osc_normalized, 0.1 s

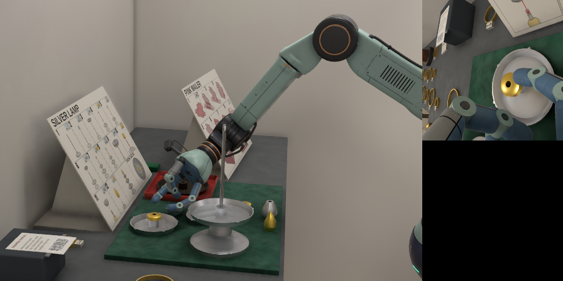R 670 84 83, 57 65 -50, -33 -37 -87, 48, tips 0 28 102, 29 17 147, -29 17 147. Base. Camera 406 1402 601, 11 -96 -27, -99 -12 4

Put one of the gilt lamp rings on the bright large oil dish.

[0.031, 0.030, -0.031, 0.000, 0.000, 0.000, 0.33, 0.000, 0.000, 0.000, 0.000, 0.000, 0.000, 0.000, 0.000, 0.000, 0.000, 0.000, 0.000]
